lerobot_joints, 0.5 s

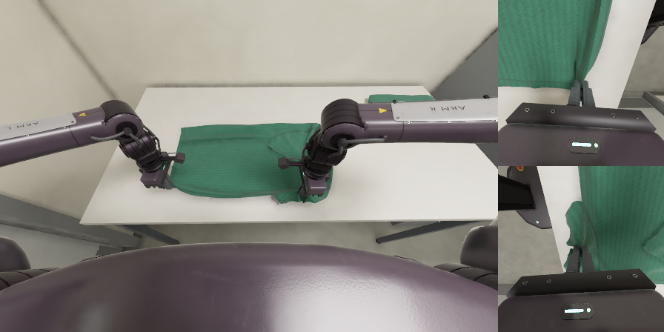R joints 105 48 -116 127 -73 2 -103, 350 -174 80, -5 0 -100, 100 0 -5, 5. L joints 97 63 -114 114 -76 -1 -131, 388 287 43, -8 0 -100, -100 1 8, 3. Torso joints 703. Base. Head 0 58. Camera 123 1 599, 53 0 -85, 0 -100 0
{"right_j1.pos": 105.3, "right_j2.pos": 47.9, "right_j3.pos": -116.1, "right_j4.pos": 127.5, "right_j5.pos": -72.7, "right_j6.pos": 2.2, "right_j7.pos": -102.9, "right_grip.pos": 4, "left_j1.pos": 96.6, "left_j2.pos": 63.3, "left_j3.pos": -113.5, "left_j4.pos": 113.9, "left_j5.pos": -75.6, "left_j6.pos": -0.8, "left_j7.pos": -130.9, "left_grip.pos": 3, "t1.pos": 702.8, "forward.pos": 0.0, "left.pos": 0.0, "turn_left.pos": 0.0, "pan.pos": 0.0, "tilt.pos": 58.0}

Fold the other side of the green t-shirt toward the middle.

{"right_j1.pos": 114.0, "right_j2.pos": 41.1, "right_j3.pos": -119.9, "right_j4.pos": 115.2, "right_j5.pos": -72.2, "right_j6.pos": 16.2, "right_j7.pos": -109.2, "right_grip.pos": 2, "left_j1.pos": 101.7, "left_j2.pos": 55.2, "left_j3.pos": -118.1, "left_j4.pos": 104.3, "left_j5.pos": -77.5, "left_j6.pos": 9.2, "left_j7.pos": -133.2, "left_grip.pos": 2, "t1.pos": 703.2, "forward.pos": 0.0, "left.pos": 0.0, "turn_left.pos": 0.0, "pan.pos": 0.0, "tilt.pos": 58.0}
